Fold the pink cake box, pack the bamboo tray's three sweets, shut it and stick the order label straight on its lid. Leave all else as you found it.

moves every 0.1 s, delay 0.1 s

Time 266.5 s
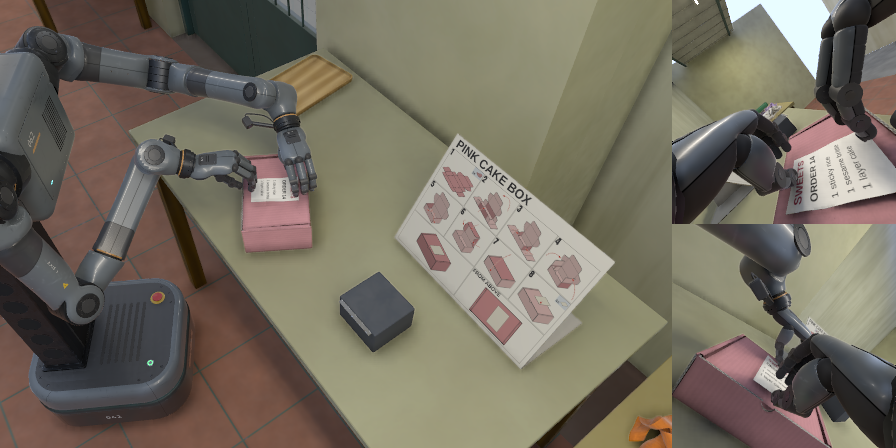C550 R443749486546588507588453512016t517530624i525563624m506563624r486563621e360762411 L475751484515591461470542585025t517473623i525432624m506432624r486432621e384728562

hold
R493505504501496493500t500504500i500497500m500497500r500496500
R483510509502493487500t500505500i500496500m500496500r500495500
R479512510503492485500i500496500m500496500r500495500
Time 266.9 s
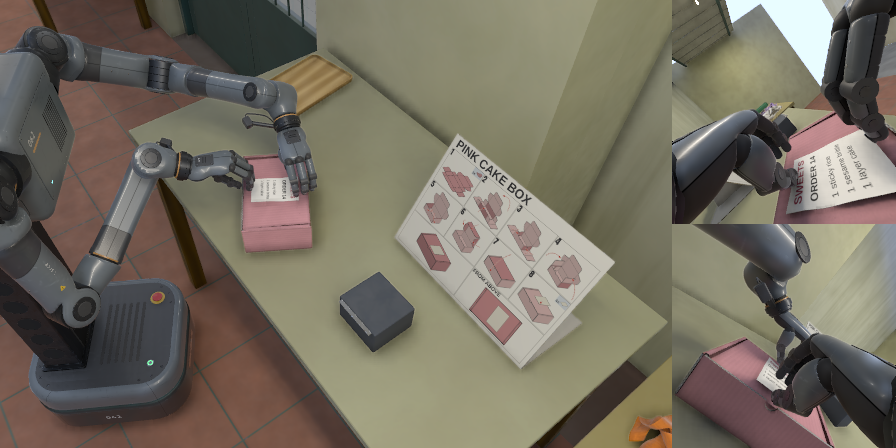C550 R440750487552585510583447514013t517532624i525562624m506561624r486561621e359762409 L475751484515591461470542585025t517473623i525432624m506432624r486432621e384728562

R480513510503492485500t500504500i500496500m500496500r500495500
R485519508502493488500t500504500i500496500m500496500r500495500
R492524506502495492500t500504500i500496500m500496500r500495500 Lt498519501
R498530503t500504500i500495500m500496500r500496500e496497489
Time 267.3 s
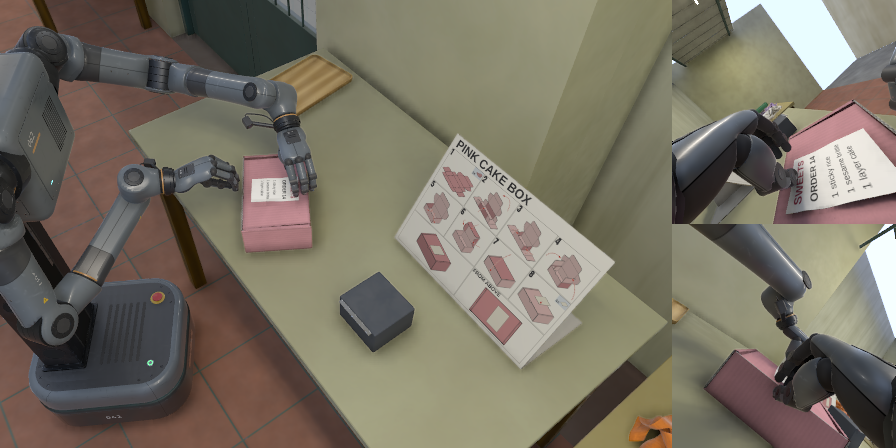C550 R433754491566573518570432520004t517536624i524557625m506557624r487556621e350761398 L475751484515591461470542585025t517473623i525432624m506432624r486432621e384728562

R503531501500499500500t500504500i500495500m500496500
R508521500t500502499i500499499m500499500
R511509500t500507498i500497499m500498500
R508502501t501511496i500494498m500497499
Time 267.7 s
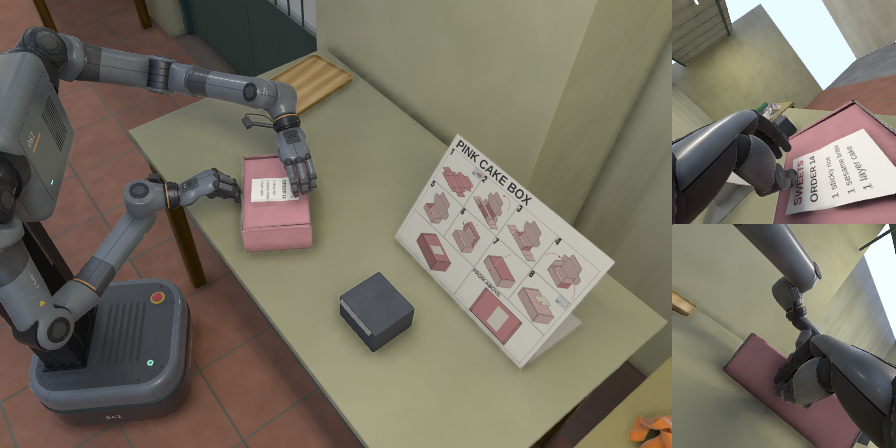C550 R433766492568571521568429521000t517540623i524553624m506553624r487552621e349761395 L475751484515591461470542585026t517474623i525432624m506432624r486432621e384728562

hold
Rt500502499i500498499m500501500
hold
L501512501
R503501500 L501508501t499518501
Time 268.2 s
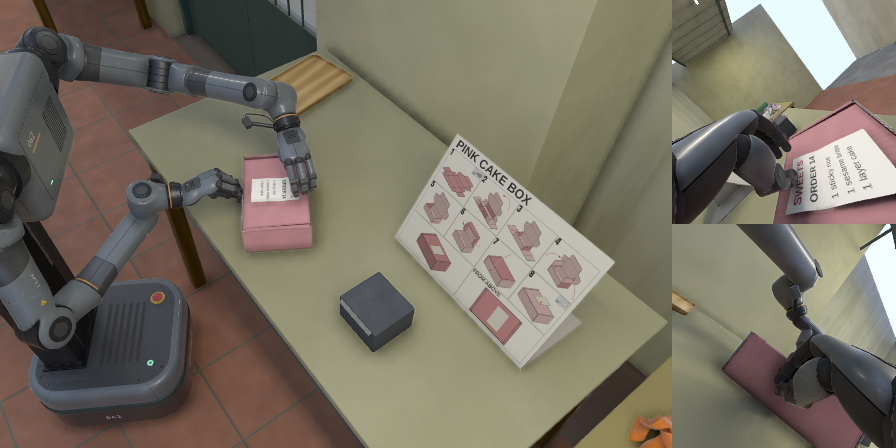C550 R434766492568571521568429521000t516542623i524553624m506551624r487552621e350761395 L475751484515591461470542585026t517474623i525432624m506432624r486432621e384728562

L500505501
L493505501
L485507501t499514501
L481507500t500512501
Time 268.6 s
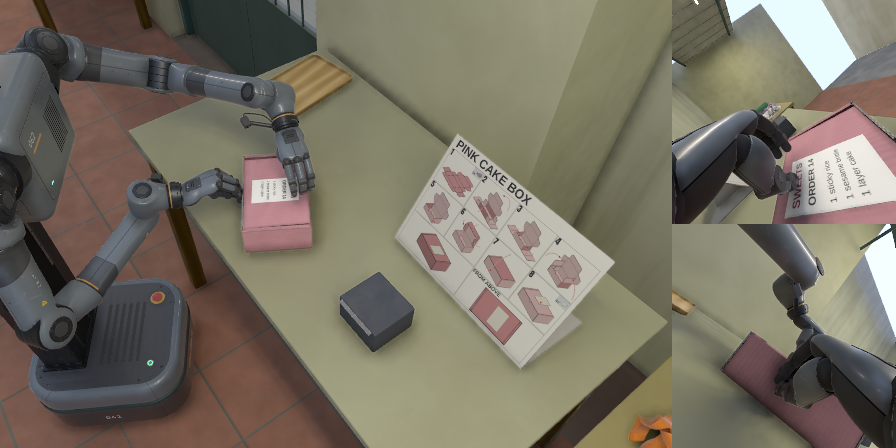C550 R435766492568571521568429521000t516542623i524553624m506551623r487551621e350761395 L473750484515591461470542586031t515479623i525432624m506432624r486432621e384729563

L481508499t502510501
L481507498t503508501
L480507498t503506501
L480507498t504505501
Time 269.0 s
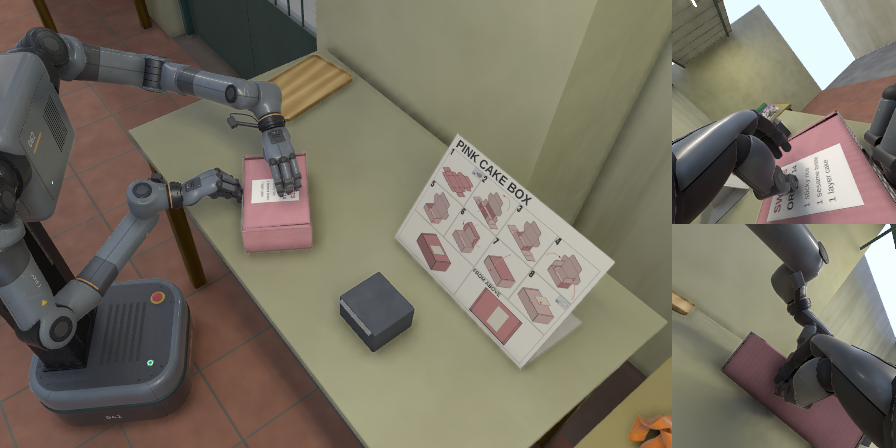C550 R435766492568571521568429521000t516542623i524553624m506551623r487551621e350761395 L465750483516591461470542586032t514480624i525432624m506432624r486432621e378731567

L481506498t504504501
L481506498t504503501
L481506498t504503501
L481505498t503502501
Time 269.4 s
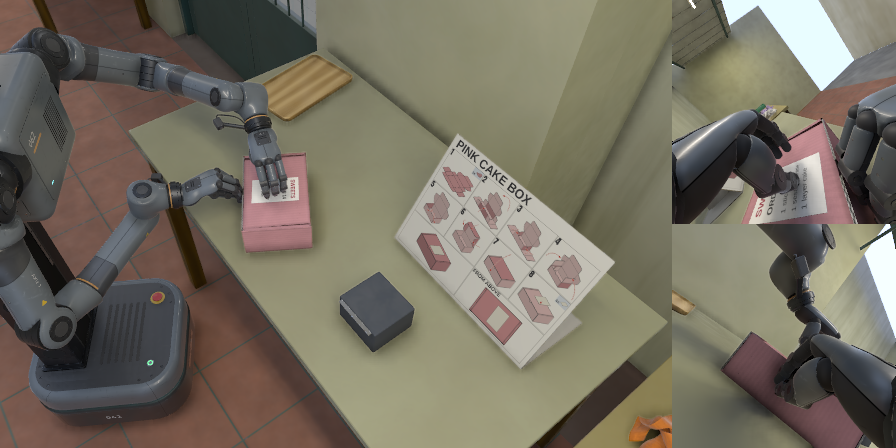C550 R435766492568571521568429521000t516542623i524553624m506551623r487551621e350761395 L457751482516591461470542586030t517478624i525432624m506432624r486432621e373733571

L482505498t502502501
L488505499
Lt501502501
hold
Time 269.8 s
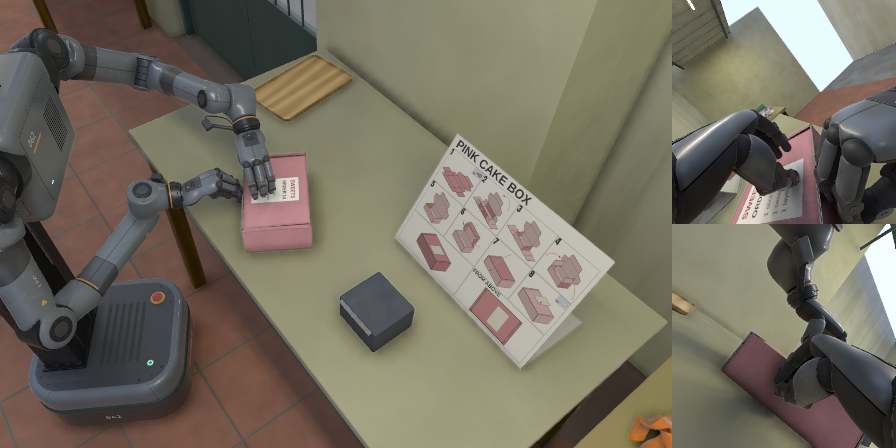C550 R435766492568571521568429521000t516542623i524553624m506551623r487551621e350761395 L451751482515591461470542586027t518475624i525432624m506432624r486432621e369735574

L500504499
Lt500503500
hold
L502499500
L507494500t500503500
L514490500t499501500
L527492502t499498499
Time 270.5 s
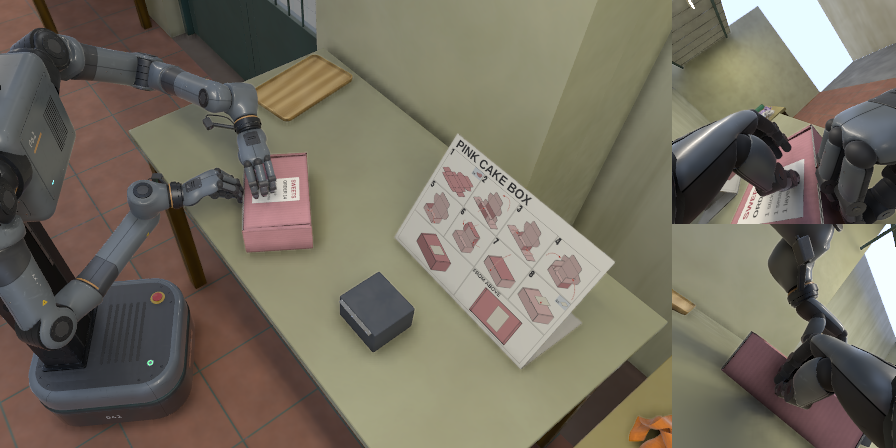C550 R435766492568571521568429521000t516542623i524553624m506552624r487552621e350761395 L452751482515591461470542586028t518477624i525432624m506432624r486432621e370734573

L539496503
L544499503
Rt501503500 L542500503t500499500
L529505503
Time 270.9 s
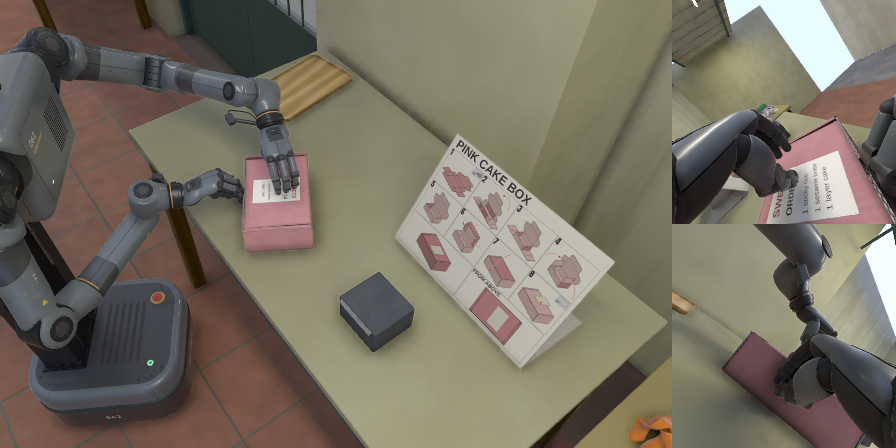C550 R435766492567571521568430521000t516542623i524553624m506552624r487552621e350761395 L465748483514591461470542586027t517475623i525432624m506432624r486432621e380730566

L515511502
L506509501
hold
hold
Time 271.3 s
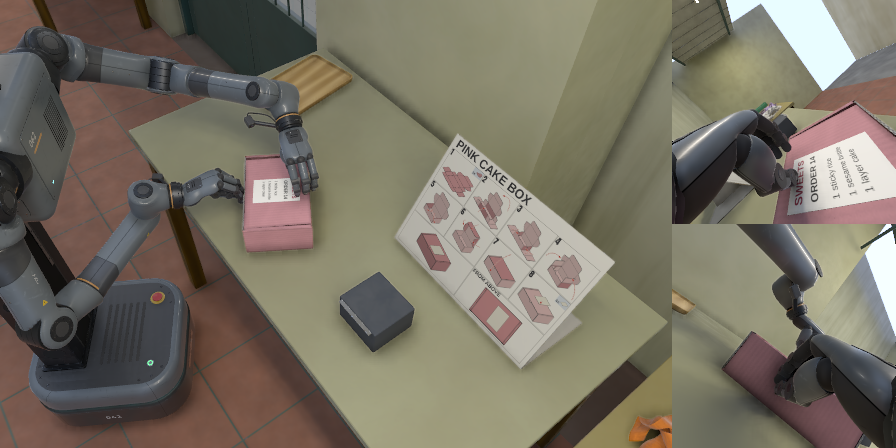C550 R435766492567571521568430521000t517542623i524553624m506552624r487552621e350761395 L476751484514591460470542586026t517474623i525432624m506432624r486432621e385728561

Rm500499500
L500503500t499501500
L500505500
L500505500
L500505499t499503500
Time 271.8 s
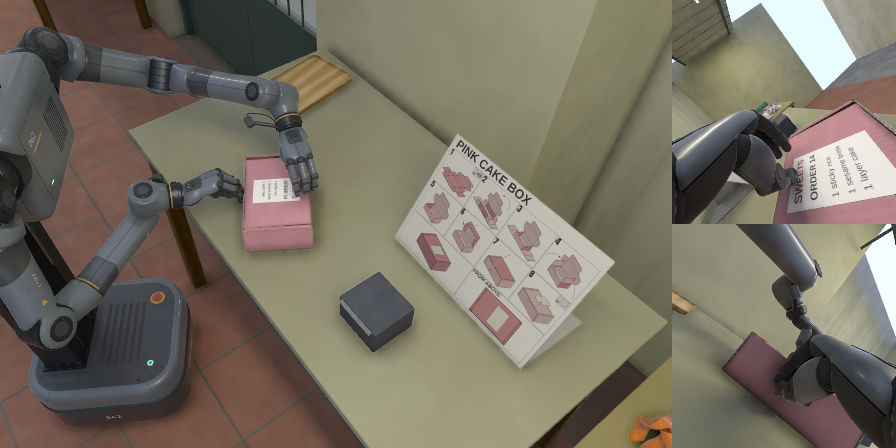C550 R435766492567571521568430521000t517542623i524554624m506552624r487552621e350761395 L476751484515591461470542586024t517472623i525432624m506432624r486432621e385729561

L501506499t499504501
hold
L500506499
Lt498505501
Lt498506501
hold
L501505499t499511501i500497500m500496500r500496500
R499501500t500499500i500500499m500502500r500503500 L501500499t499518501i501491500m500491500r499491500
R497499498t500494500i500505500m500507500r499507500 L501494500t499523500i501489500m500489500r499489500
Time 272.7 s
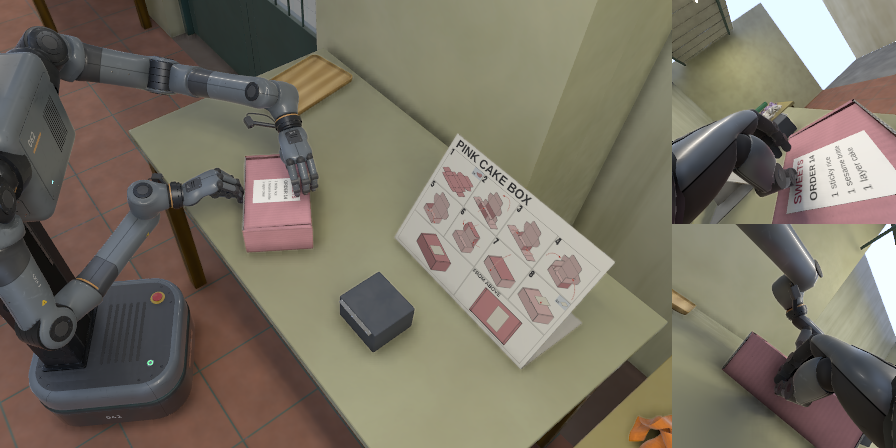C550 R435766492567571521568430521000t517542623i524554624m506552624r487552621e350761395 L476751484515591461470542586027t517474623i526430624m506429624r485430621e385729561

R494486488500500498500t500490500i501508500m500509500r499508500 L500490501t499523500
R493472478500500496500t500491500m500508500r499508500 L499487504t499517499
R500469468501500494500 L497482520t500503500
R509473462501500492500e497483466 L496480538t501492500
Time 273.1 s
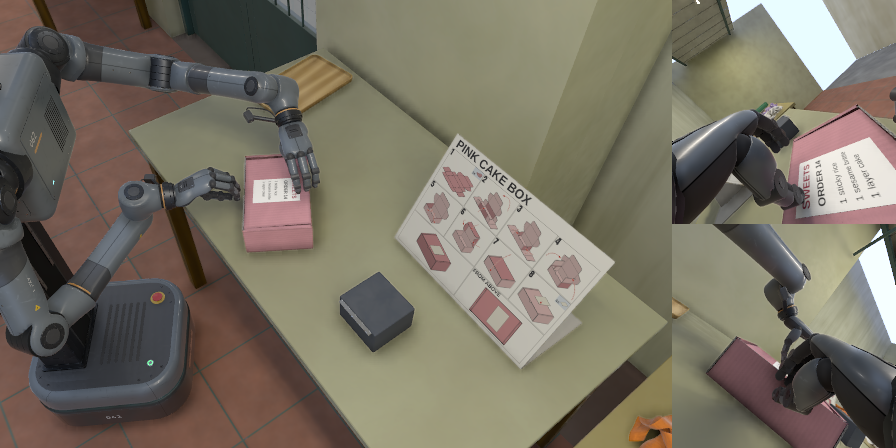C550 R433760487569569521566428521010t517534623i525560624m506560624r486560621e347759391 L476747485515591461470542586060t516497623i527420624m506420624r484420621e385727562

R514475460501500491500e499480464 L496480547t501489500
R515475460501500491500e497479466 L496481549t501492500
R514474460501500490500e495477468 L495480548
R514475459501501490500e494475470 L494479547
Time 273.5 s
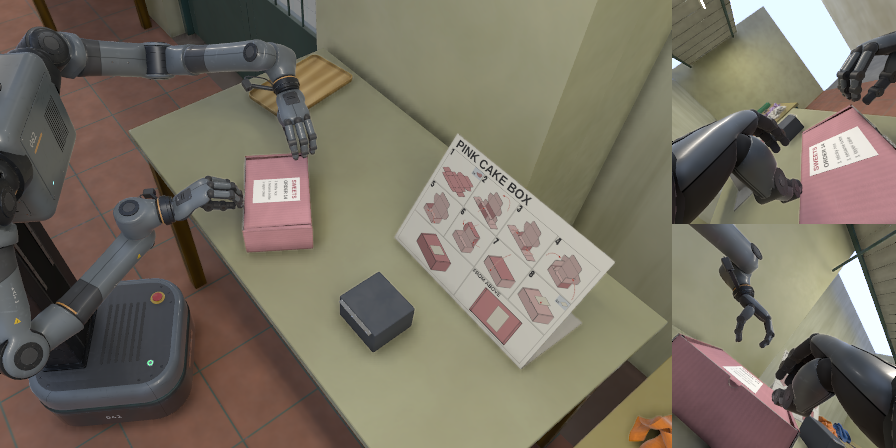C550 R439746467578558522555419520014t517532623i525562624m506562624r486563621e346751375 L474737506515591461470542585051t517488623i527420624m506420624r484420621e380724571

R515475459501501490500 L495480547
R514477463500500491500 L496482544
R508486478500500495500 L497489527
R503495492 L499497509
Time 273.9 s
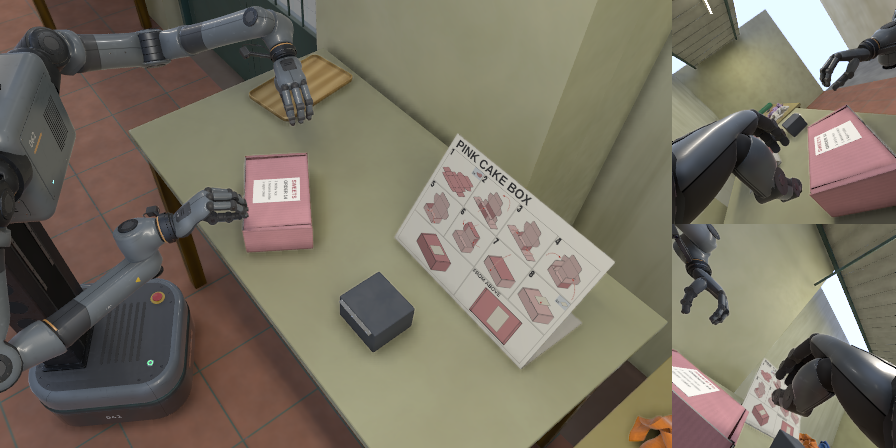C550 R445736451585547523543412519014t517532623i525562624m506562624r486563621e343740363 L472729526515591461470542585050t517487623i527420624m506420624r484420621e376720578

hold
hold
hold
hold
R498500500
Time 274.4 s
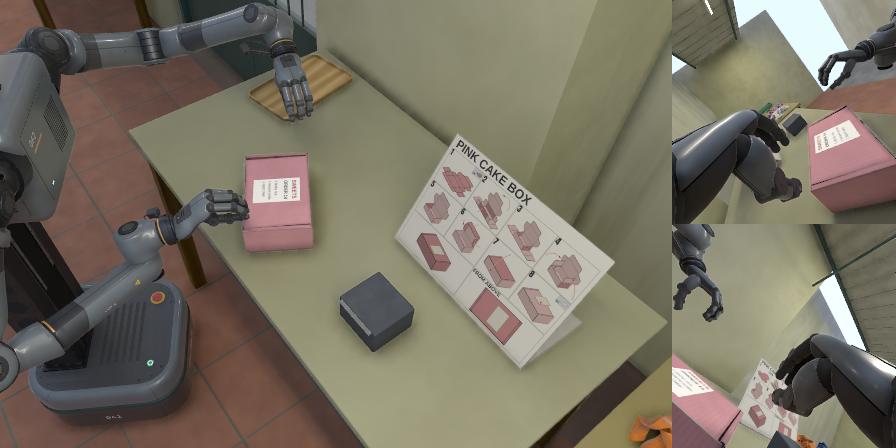C550 R446735450586547522543412519014t517532623i525562624m506562624r486563621e342739362 L472729526515591461470542586050t517487623i527420624m506420624r484420621e376719579

hold
hold
R499499500
hold
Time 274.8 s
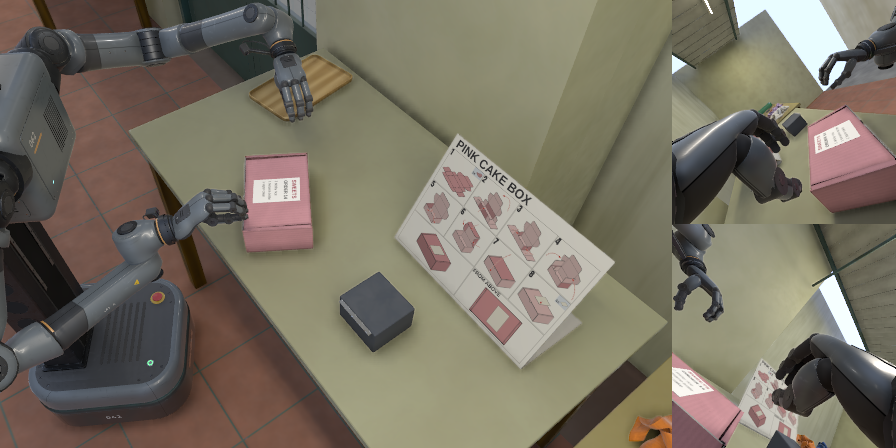C550 R445735450586547522543412518014t517532623i525562624m506562624r486563621e342739362 L471729526515591461470542586050t517487623i527420624m506420624r484420621e376719579

R500500500
hold
hold
hold
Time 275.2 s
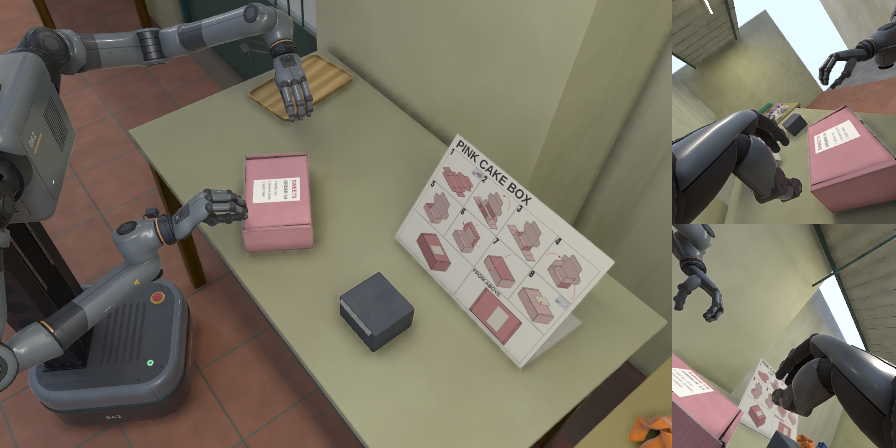C550 R445735450586547522543412518014t517532623i525562624m506562624r486563621e342738362 L472729526515591461470542586050t517487623i527420624m506420624r484420621e376719579

hold
hold
hold
hold
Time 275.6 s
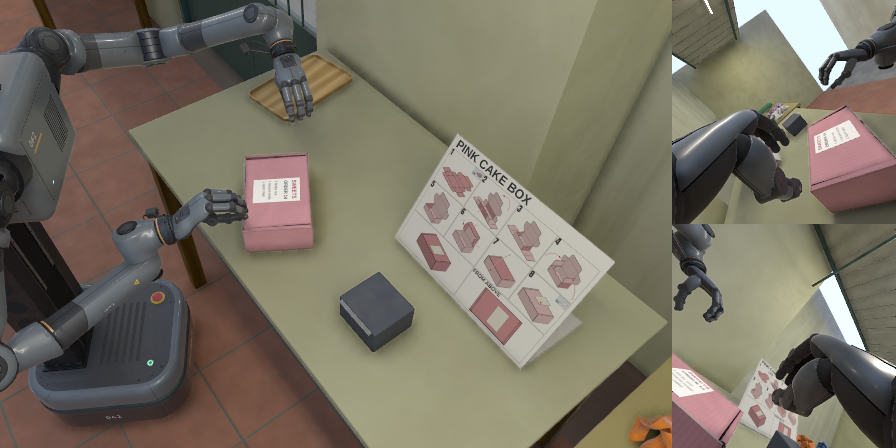C550 R445735450586547522543412519014t517532623i525562624m506562624r486563621e342738362 L472729526515591461470542586050t517487623i527420624m506420624r484420621e376719579

done
